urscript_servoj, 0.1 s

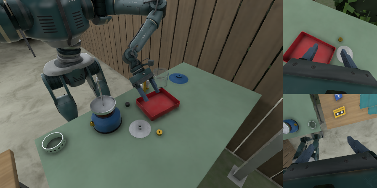R joints 153 -12 118 104 30 75 114, 323 -446 453, 0 0 -100, 0 -100 0, 110. L joints 92 41 -125 115 28 -65 108, 507 190 136, 66 9 -74, 13 -99 0, 75. Torso joints 437. Base. Camera 858 -179 570, -58 50 -65, 65 76 0
servoj([2.6773, -0.2131, 2.0658, 1.8175, 0.5247, 1.3103, 1.9814]) # right
rq_move(0) # right
servoj([1.5994, 0.7096, -2.1733, 2.0046, 0.4933, -1.1283, 1.8933]) # left
rq_move(81) # left
set_torso([0.437])
set_base([0.000, 0.000, 0.0000])

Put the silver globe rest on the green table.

servoj([2.6763, -0.2116, 2.0660, 1.8164, 0.5249, 1.3092, 1.9812]) # right
servoj([1.6225, 0.8549, -2.1762, 2.2451, 0.4077, -1.1193, 1.7574]) # left
